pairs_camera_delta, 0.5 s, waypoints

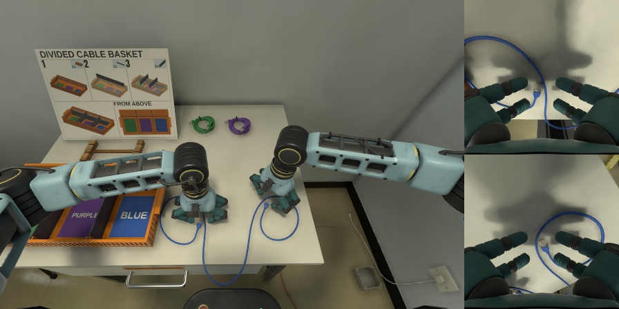R 112 128 597, -7 66 74, 65 60 -47, 34, tips 19 -25 110, 19 25 110, -19 26 110, -19 -25 110. L -82 173 562, 0 69 72, 100 0 0, 34, tips 19 25 110, 19 -25 110, -19 -25 110, -19 25 110. Base. Head 0 52. Camera 1322, 0 -62 -79

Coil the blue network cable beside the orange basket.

R: position x=+0 y=+11 z=+13 rotation rx=-0.1 ry=-0.3 rz=+0.2 grip=-1 thumb thumb_x=+0 thumb_y=+0 thumb_z=+1 index index_x=+0 index_y=+0 index_z=+0 middle middle_x=+0 middle_y=+0 middle_z=+0 ring ring_x=+0 ring_y=+0 ring_z=+1 | L: position x=+0 y=+11 z=+14 rotation rx=+0.1 ry=+0.3 rz=+0.1 grip=-1 thumb thumb_x=+0 thumb_y=+0 thumb_z=+0 index index_x=+0 index_y=+0 index_z=+0 middle middle_x=+0 middle_y=+0 middle_z=+0 ring ring_x=+0 ring_y=+0 ring_z=+0 | base forward=+0 left=+0 turn_left=+0.0 | head pan=-0.1 tilt=+0.0
